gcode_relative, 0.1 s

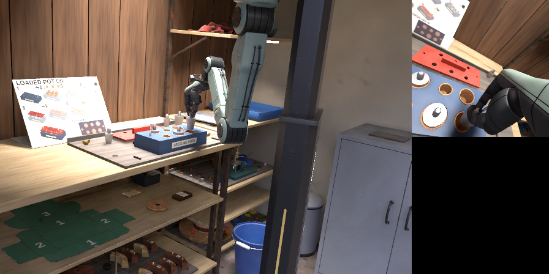R 398 -342 161, 0 0 -100, 78 -63 0, 2, tips 19 41 148, 21 71 150, 8 54 76, -13 52 67. Base. Camera -223 1355 528, 29 -92 -25, -94 -32 8

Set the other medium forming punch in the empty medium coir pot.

G91 G1 X0.2 Y0.4 Z-3.9 A0.0 B0.0 C0.0 S0.0
